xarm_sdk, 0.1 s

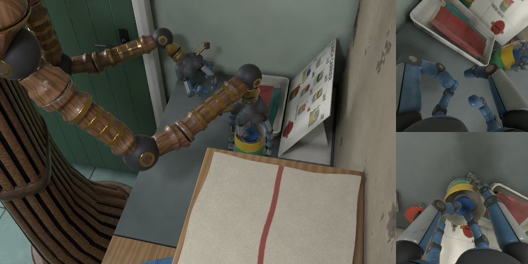R 715 -173 930, 5 4 -100, 76 64 6, 12, tips 0 -14 179, 73 1 192, 0 17 180, -85 0 188. L 651 114 906, 52 -42 -74, 53 -52 67, 28, tips 0 20 172, 34 0 132, 0 -27 179, -34 0 132. Base. Camera 323 -1169 2155, 13 65 -75, 96 -27 -6
right.set_servo_cartesian([715.4, -173.0, 929.6, 176.3, -0.2, 130.2])
right.set_gripper_position(51)
right.move_thumb(0.0, -14.3, 178.9)
right.move_index(73.1, 0.6, 191.7)
right.move_middle(-0.3, 17.1, 179.7)
right.move_ring(-85.1, 0.0, 187.5)
left.set_servo_cartesian([650.7, 114.4, 906.2, 137.9, -3.0, 47.9])
left.set_gripper_position(120)
left.move_thumb(0.0, 20.1, 172.5)
left.move_index(34.3, -0.1, 131.8)
left.move_middle(0.0, -27.0, 179.2)
left.move_ring(-34.2, 0.0, 131.8)
base.move(0.0, 0.0, 0.0)

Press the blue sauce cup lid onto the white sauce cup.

right.set_servo_cartesian([716.5, -172.9, 924.4, 176.3, -0.1, 130.2])
right.set_gripper_position(43)
right.move_index(59.8, -0.4, 192.2)
right.move_middle(-0.3, 15.1, 178.8)
right.move_ring(-72.1, 0.0, 188.9)
left.set_servo_cartesian([651.2, 114.5, 905.9, 137.9, -3.0, 47.9])
left.move_thumb(0.0, 19.9, 172.6)
left.move_index(34.4, -0.1, 131.8)
left.move_middle(0.2, -27.0, 179.7)
left.move_ring(-34.6, 0.0, 132.5)
base.move(-0.1, -0.1, 0.0)
